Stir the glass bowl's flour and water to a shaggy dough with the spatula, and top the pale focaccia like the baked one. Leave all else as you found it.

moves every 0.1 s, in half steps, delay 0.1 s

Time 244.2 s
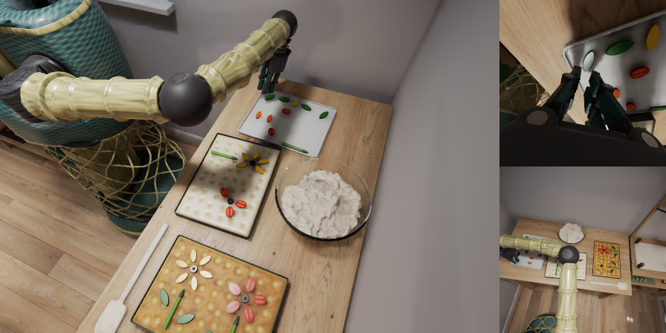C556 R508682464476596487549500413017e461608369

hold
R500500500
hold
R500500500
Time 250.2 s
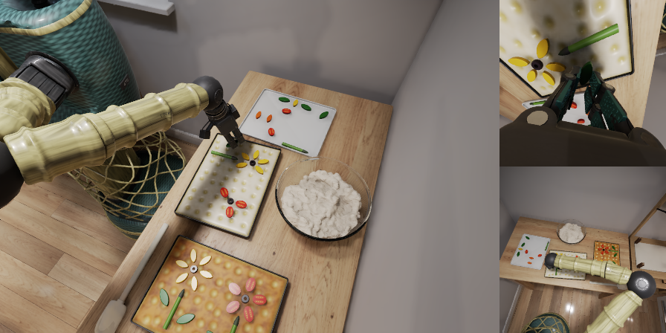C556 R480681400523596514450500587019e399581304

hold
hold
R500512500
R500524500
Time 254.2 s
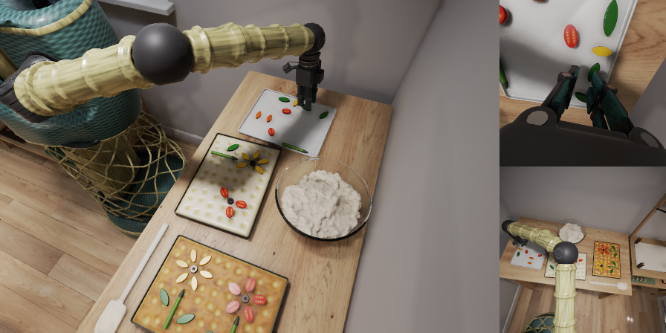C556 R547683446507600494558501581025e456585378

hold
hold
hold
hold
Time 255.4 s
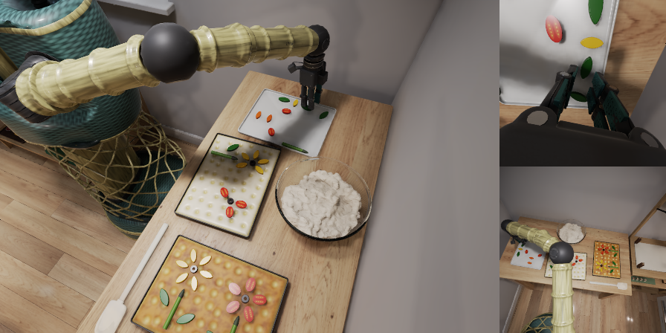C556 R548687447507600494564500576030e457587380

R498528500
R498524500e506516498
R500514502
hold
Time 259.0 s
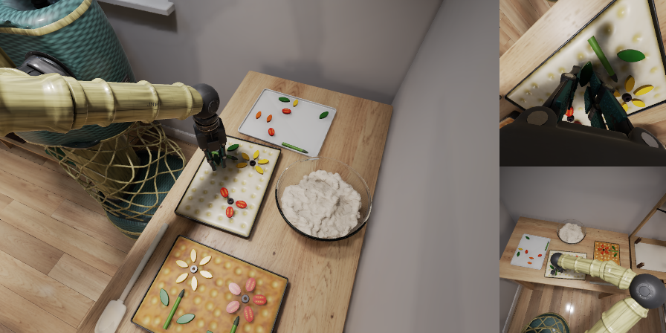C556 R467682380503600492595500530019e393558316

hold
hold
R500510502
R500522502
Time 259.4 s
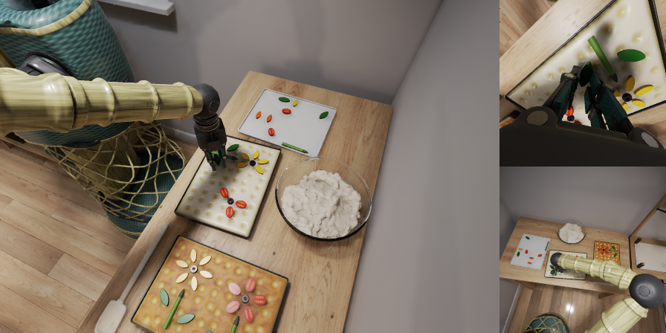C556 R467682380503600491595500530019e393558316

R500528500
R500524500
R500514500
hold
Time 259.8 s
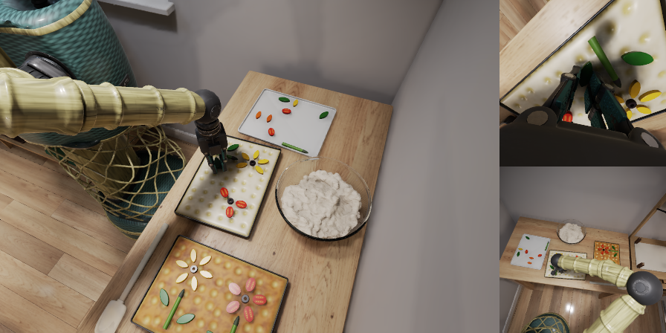C556 R467687380503600491595500530019e396559317

hold
hold
hold
R500500500
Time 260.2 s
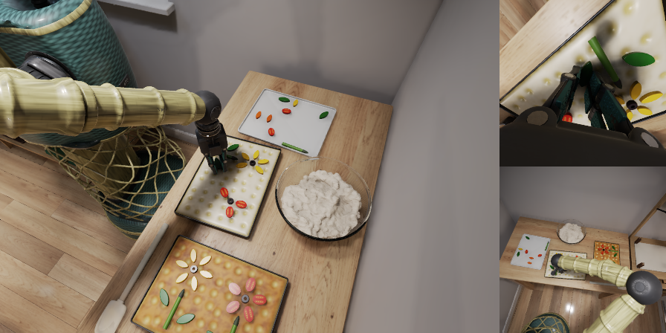C556 R467687380502600492595500530019e396559317

hold
hold
hold
R500500502500500500506
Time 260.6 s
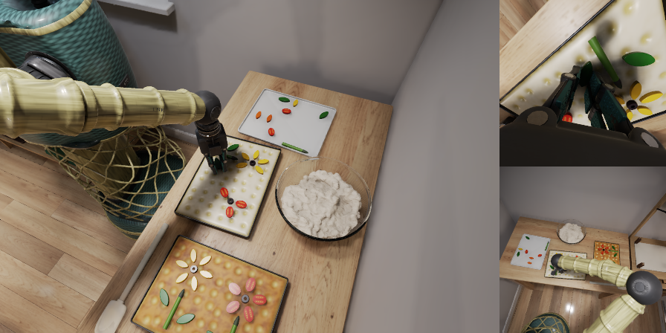C556 R467687380503600492595500530019e396559317

hold
R500500500
hold
R500494500
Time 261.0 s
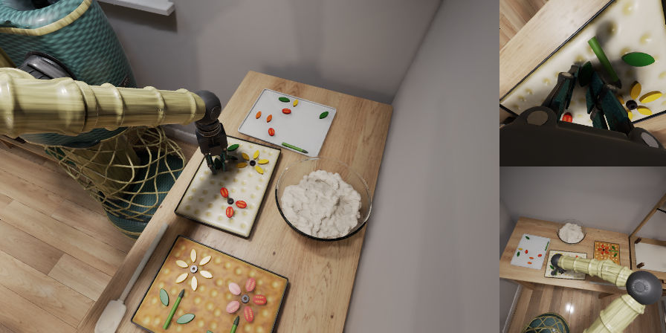C556 R467687380502600492595500530025e396559317

R500476502
R508462510500492500500
R528464530500474502500e512498508
R547474550502456502500e538512516
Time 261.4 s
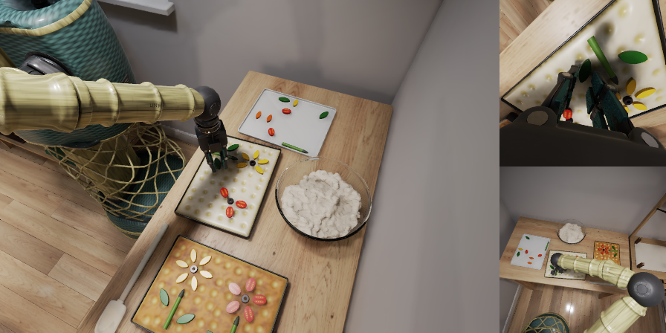C556 R468683381503600492595500532025e394557317

R559488559504448502500e552518521
R561494563504444502500e560522523
R561498563504442504500e564526525
R561500563502442504500e564528527
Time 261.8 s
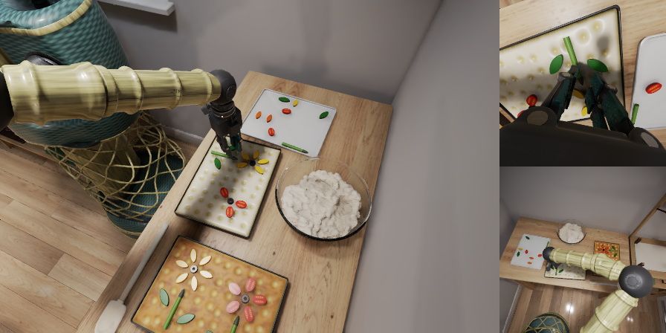C556 R481679395503600496572501569025e408562323

R561500563502442502500e562530529
R561498565502442502500e562532533
R561498563502442504500e562532535
R561500563502442504500e562534539
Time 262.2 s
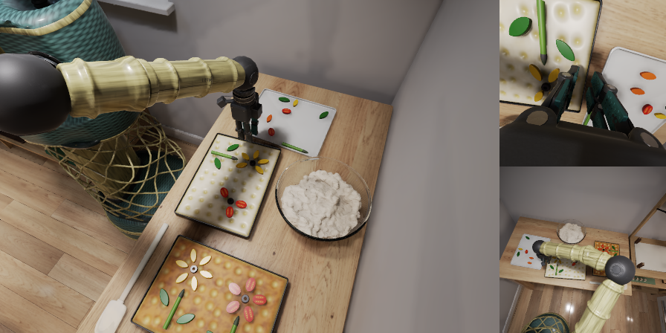C556 R495679409501600498535501593025e423569331

R561500563502442504500e560534543
R559500563500442504500e561534547
R561500563500442504500e559536549
R561502563500442504500e557536551
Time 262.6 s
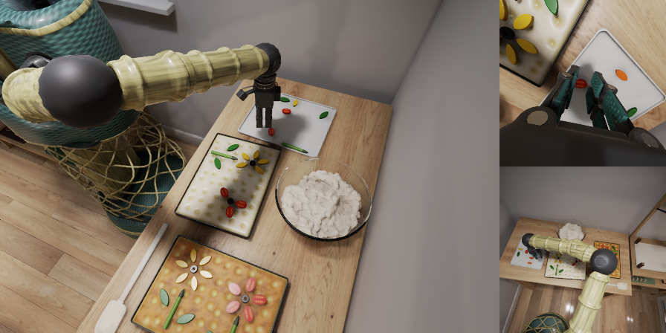C556 R508679423498600498492501600025e436576342

R561504563500442502500e557538555
R561506561500442502500e553538559
R561510563498442502500e553540565
R559512563498444502500e551540569
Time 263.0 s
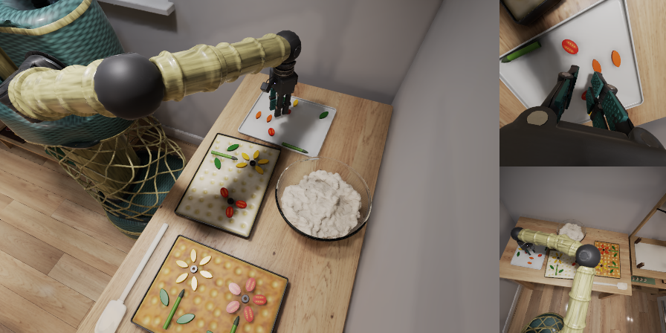C556 R522680436495600497449500586025e449585356

R559514561498444502500e547538573
R555514557498446502500e541538570
R544510546498458500500e531530556
R530508530498472500500e520520540
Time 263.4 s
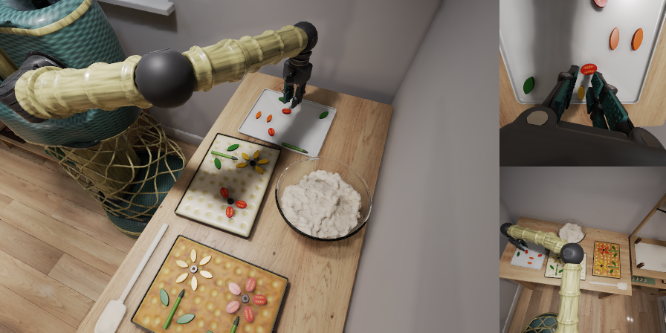C556 R534683450494600494419499559025e458594371

R514504514498486498500
hold
hold
R498498498500500500500
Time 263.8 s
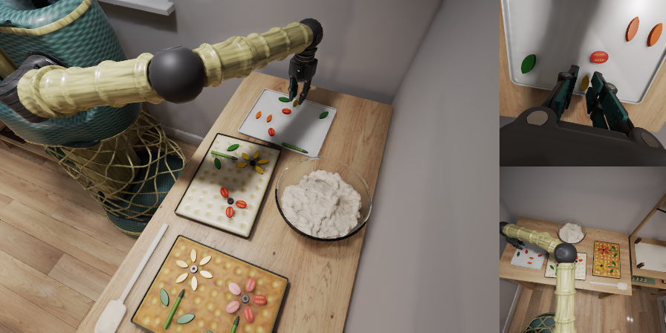C556 R537684452495600492414500551025e459595373

hold
hold
hold
R500500500
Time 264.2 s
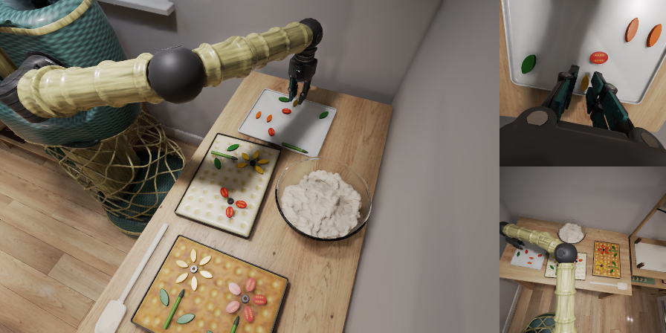C556 R537683452495600492414500551025e459594373

R500502500500498500497
R494512500500488500500
R490522498500482500500
R492528498500484500500
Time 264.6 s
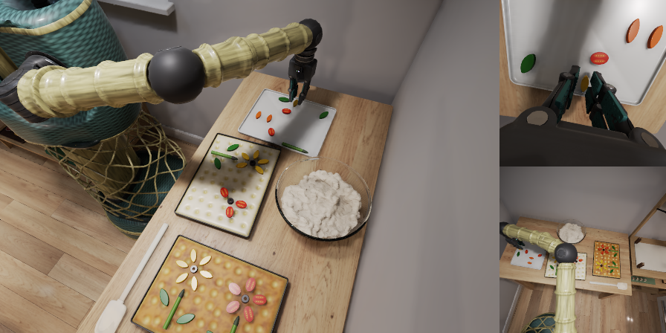C556 R536685452496600492411500546022e459595372

R496530500500490500500
R498530502e504520496
R498524502500498500500
R500514500
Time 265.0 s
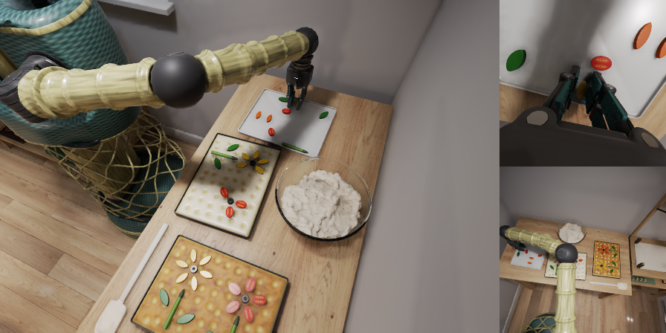C556 R535692452496600492408500540022e460599372

hold
hold
hold
hold
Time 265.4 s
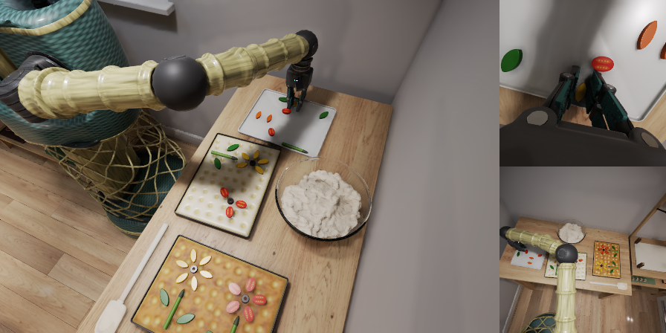C556 R535693452496600492408500540022e460599372

R500500500500500500492
hold
hold
hold
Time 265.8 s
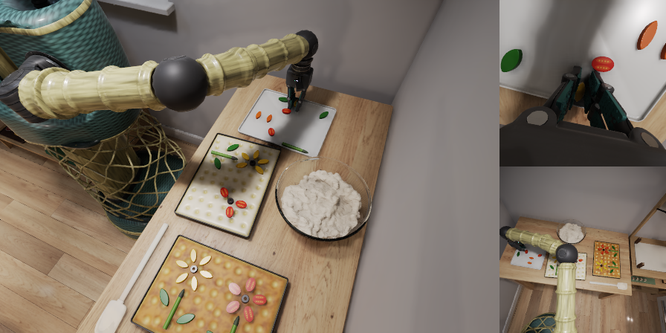C556 R535693452496600492408500540016e460599372

R500490500
R500470500
R492450488
R478440464e476464460
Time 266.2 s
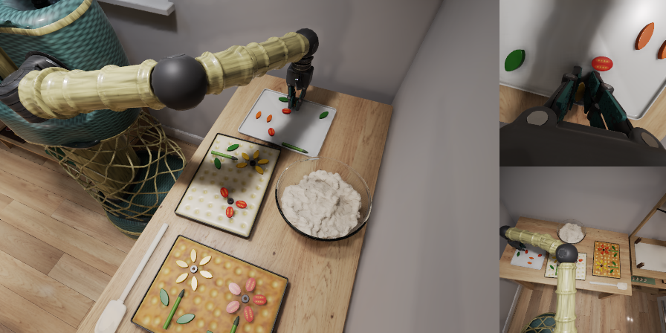C556 R535690452496600492408500540016e459597372

R463450432e463466428
R449472407500498500500e451472405
R441488393e443476397
R439494389500498502500e439486395
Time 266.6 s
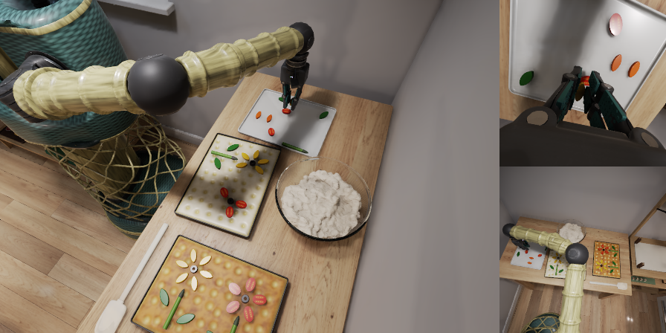C556 R526680435497600492408501539016e448588352

R439494391500496502500e435490399
R439498389e431492403
R439498389500498502500e427496405
R437500389500498502500e423500409
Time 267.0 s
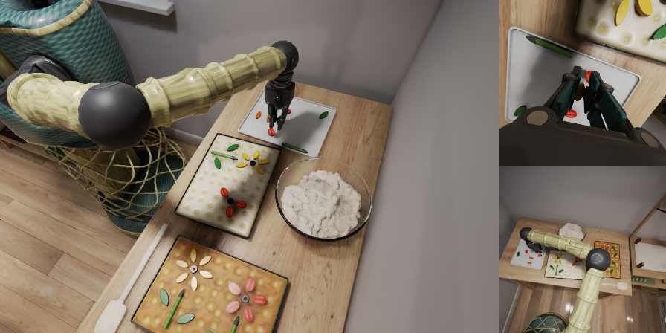C556 R513679411497600492407500537016e433587330

R439504389498496502500e419502413
R439506389e417510415
R441508395e417514421
R445510401500498500500e419516431
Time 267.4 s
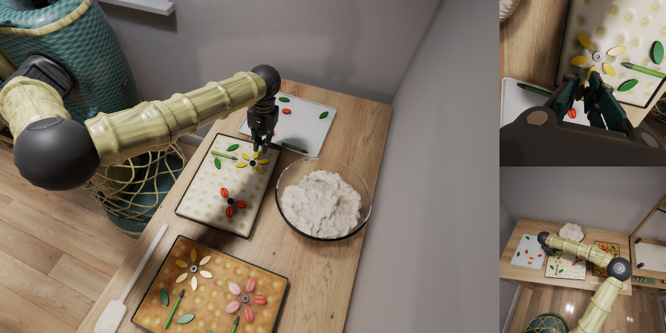C556 R501679390497600492406500535016e419588315

R455510418e433516447
R467508442498498502500e454512464
R482506468
hold
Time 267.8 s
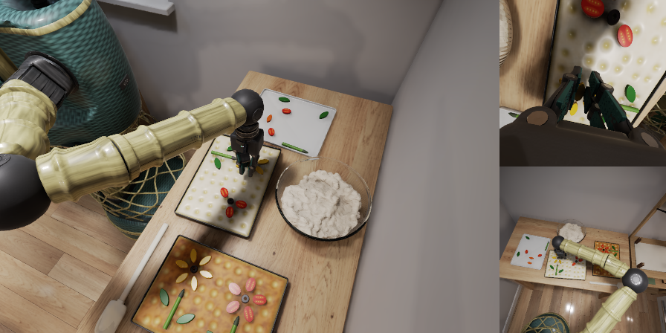C556 R491681371497600492406500534016e403591302

hold
hold
R500500500
hold
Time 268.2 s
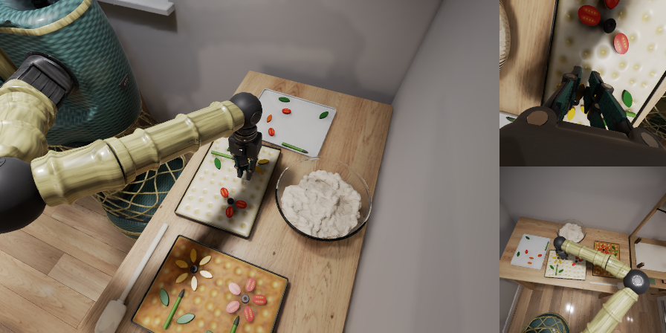C556 R490682370497600491406500534016e403591302

hold
R500500502
R500510502
R500522500
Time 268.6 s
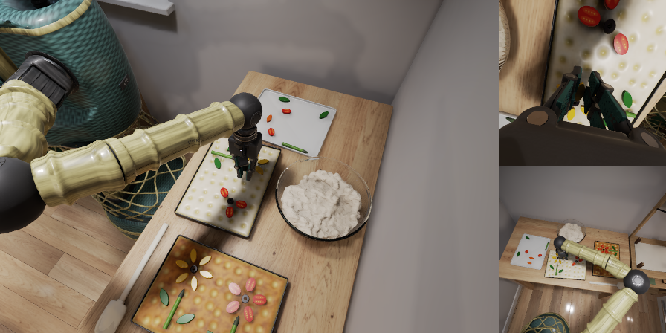C556 R490682370497600491406500534016e403591302

R500526500
R500524500
R500514502
hold
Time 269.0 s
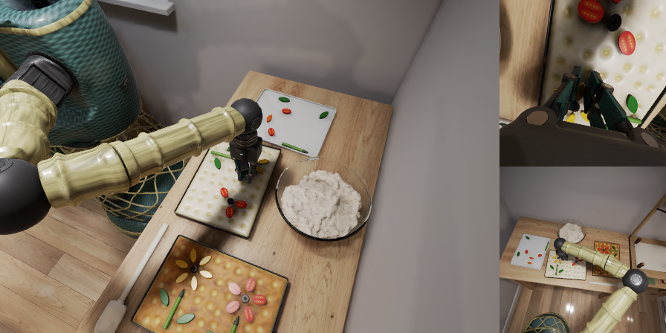C556 R490687370497600491406500534016e404592302

hold
hold
hold
R498500500500500500506
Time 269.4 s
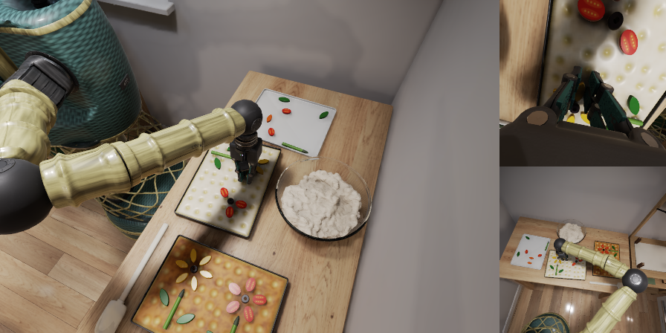C556 R491687370497600491406500534016e405593302

hold
hold
hold
R500498502
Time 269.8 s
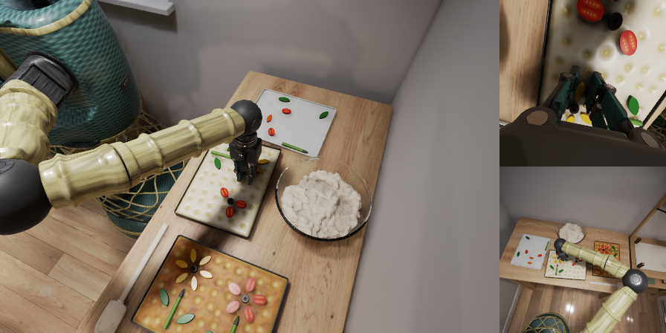C556 R490687370497600491406500534022e404593302

R500484502e496500498
R502468504e494494498
R510462526502494500500e508486510
R523464556506488498500e526484524
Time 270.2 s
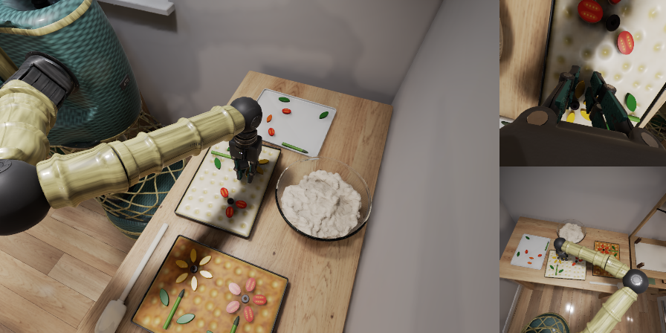C556 R491683371497600492406500533022e405591303

R537476582508484498500e546488536
R541490596508480498500e562496545
R543498604510478498500e569502551
R545500604510478498500e567506553
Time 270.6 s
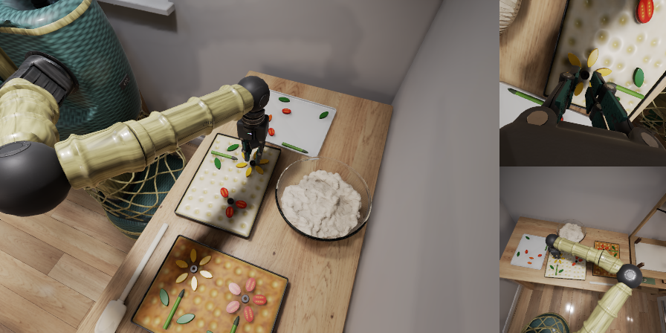C556 R497679387499600496402500522022e413590309

R543504604510478498500e567510555
R543510604510478498500e567518555
R541514594510480498500
R535518582510482498500
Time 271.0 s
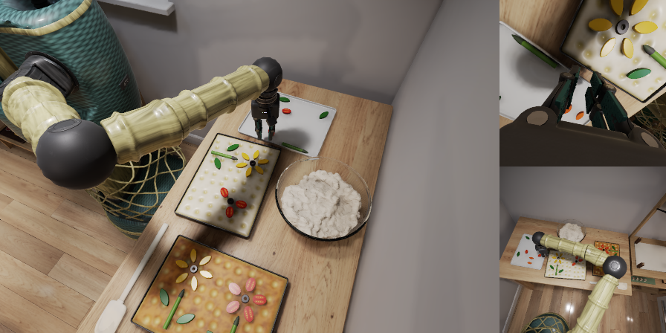C556 R508680412499600504400499504022e431592325

R525516562508488498500
R516512540506492500500e524516522
R508506520e512514508
Re504508500
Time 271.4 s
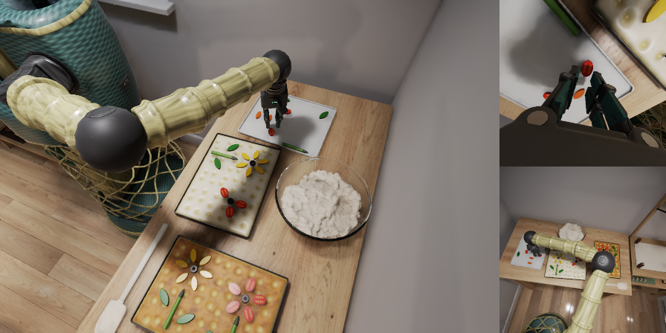C556 R513683423499600509400499495022e437595330

R500500500500500498500
hold
hold
hold
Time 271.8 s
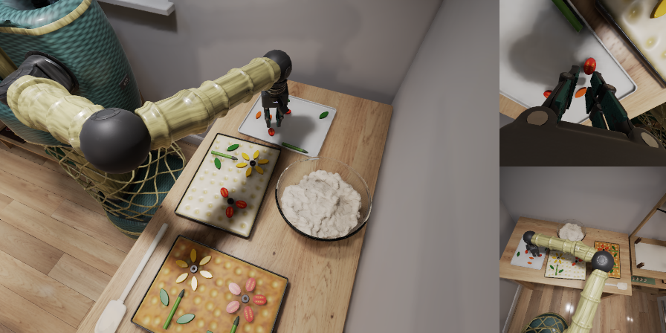C556 R513683424499600509400500495022e438596330

hold
R496510496500490500511
R492522494500480500500
R492530494500482500500
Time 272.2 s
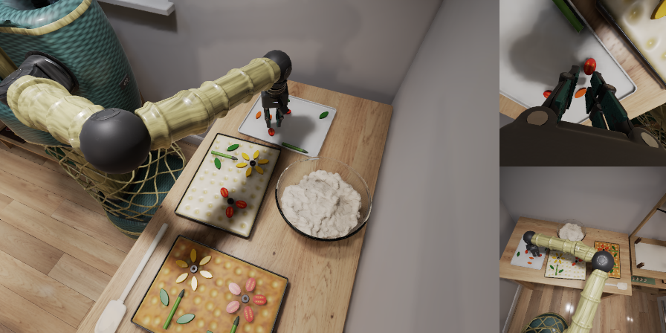C556 R513685423499600509401500490028e437597330

R494530496500488500500
R498530500e504520496
R500526500e506518500
R500514500e502508500
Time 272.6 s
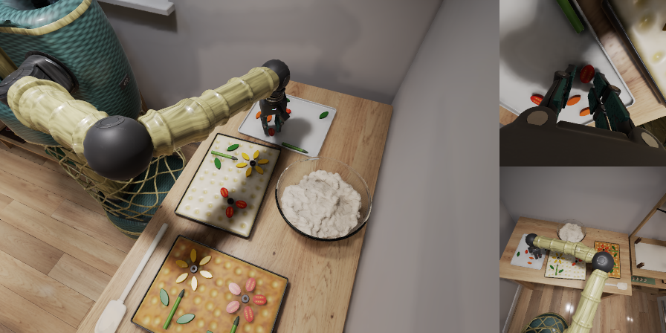C556 R512692423498600509402500482033e438601329

hold
hold
hold
hold
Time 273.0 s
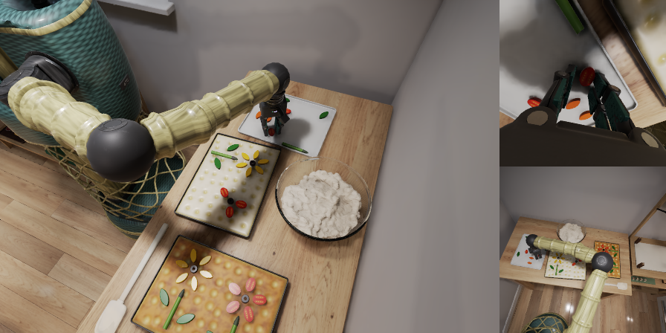C556 R512693423498600509402500482033e438601329

hold
R500502502500500500486
hold
hold
